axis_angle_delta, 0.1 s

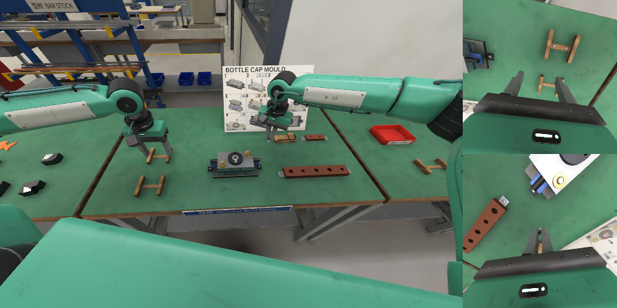R 601 -59 112, 0 -1 -100, 33 94 -1, 8. L 429 327 137, -1 0 -100, -22 98 1, 67. Camera 131 15 544, 63 11 -77, 17 -98 0

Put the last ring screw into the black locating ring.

right position: -2.4 3.8 0.5; rotation: 0.03 0.01 1.00 13.0; gripper: 0.0
left position: 0.0 0.0 0.0
